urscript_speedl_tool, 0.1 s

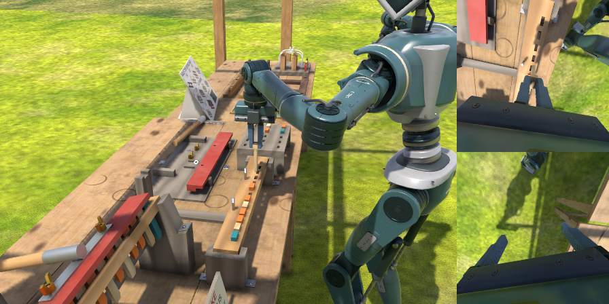R 624 436 1658, 1 100 0, -99 1 -13, 110. L 64 482 1077, 0 100 1, 97 0 -22, 13. Base. Camera 703, -1 43 90, 100 3 0

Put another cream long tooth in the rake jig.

speedl(in_tool([0.000, 0.000, 0.000, 0.00, 0.00, 0.00]), a=5) # right
rq_move(0) # right
speedl(in_tool([-0.032, -0.006, 0.059, 0.00, 0.00, 0.00]), a=5) # left
rq_move(239) # left
set_base([0.000, 0.000, 0.00])
